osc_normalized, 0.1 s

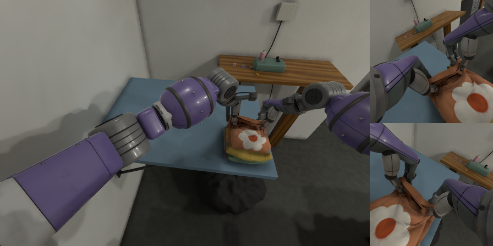R 597 -213 85, -17 23 -96, 97 23 -12, 2, tips 12 34 125, 22 50 126, 4 52 127, -13 47 122. L 597 -119 91, -17 -22 -96, -96 26 12, 2, tips 17 -32 125, 17 -50 125, 5 -48 126, -12 -47 122. Base. Head 8 48. Camera 151 11 545, 66 9 -74, 14 -99 0

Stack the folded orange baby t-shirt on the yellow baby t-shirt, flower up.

[0.005, 0.002, 0.001, 0.000, 0.000, 0.000, 1.00, -0.002, -0.008, 0.004, 0.001, 0.010, 0.000, 0.003, 0.009, 0.001, 0.000, 0.007, 0.000, 0.011, 0.001, 0.000, 0.000, 0.000, 0.000, 1.00, 0.001, 0.008, -0.001, 0.001, -0.010, 0.001, -0.001, -0.008, 0.002, -0.006, -0.006, 0.000, 0.000, 0.000, 0.000, 0.000, 0.000]
